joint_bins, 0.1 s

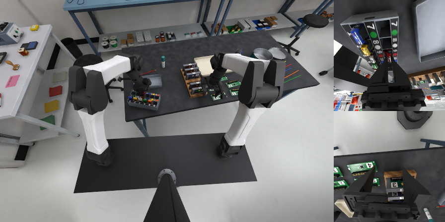R joints -1 27 93 60 90 1, 397 -302 79, -1 1 -100, 3 100 1, 75. L joints 20 36 79 63 71 -85, 455 137 75, -8 -32 -94, 96 -27 1, 11. Camera 16 -3 685, 44 -2 -90, -6 -100 0

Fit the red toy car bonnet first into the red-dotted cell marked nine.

128 128 128 128 128 128 255 128 128 128 128 128 128 94
